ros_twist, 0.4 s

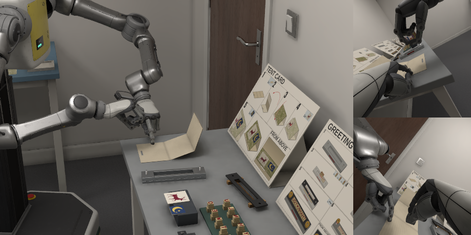R 534 -258 97, 57 20 -80, 76 25 60, 0, tips 19 44 123, 19 58 124, 7 46 80, -11 43 70. L 548 -159 -8, 8 -24 -97, -54 81 -24, 0, tips 27 -85 102, 30 -117 132, 5 -44 71, -11 -41 63. Base. Camera 832 -2086 969, -8 91 -42, 100 9 -1

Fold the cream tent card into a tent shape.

right_twist: {linear: {x: 0.000, y: 0.000, z: -0.001}, angular: {x: 0.00, y: 0.00, z: 0.00}}
right_gripper: {position: 0.000}
right_thumb: {thumb_x: 0.002, thumb_y: 0.007, thumb_z: -0.004}
right_index: {index_x: 0.002, index_y: -0.005, index_z: -0.003}
right_middle: {middle_x: 0.000, middle_y: 0.000, middle_z: -0.011}
right_ring: {ring_x: 0.000, ring_y: 0.001, ring_z: -0.007}
left_twist: {linear: {x: 0.004, y: -0.008, z: 0.021}, angular: {x: -0.09, y: -0.03, z: -0.01}}
left_gripper: {position: 0.000}
left_thumb: {thumb_x: 0.000, thumb_y: 0.000, thumb_z: 0.000}
left_index: {index_x: 0.001, index_y: -0.002, index_z: 0.000}
left_middle: {middle_x: 0.000, middle_y: 0.000, middle_z: 0.000}
left_ring: {ring_x: 0.000, ring_y: 0.000, ring_z: 0.000}
cmd_vel: {linear: {x: 0.000, y: 0.000}, angular: {z: 0.000}}
